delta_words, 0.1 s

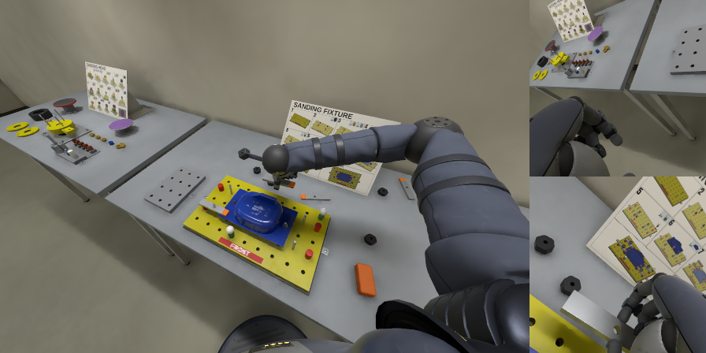R 56 480 430, 0 100 -1, 39 0 92, 10, tips 18 29 107, 18 64 108, 6 45 63, -10 43 56, -22 41 51. L -529 298 110, 0 100 0, 32 0 -95, 20, tips 15 -23 124, 15 -71 125, 6 -43 74, -10 -40 66, -21 -39 60. Base. Head -14 46. Camera 600, 0 72 69, 100 0 0

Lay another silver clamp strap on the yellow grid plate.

R left 52 up 9 away 7 cw 1 close 10t500509496i502491496m500499501r500499500l501500501 L right 0 tipaway 0 close 1t500500500i500500500m500500500r500500500l500500500 E501500
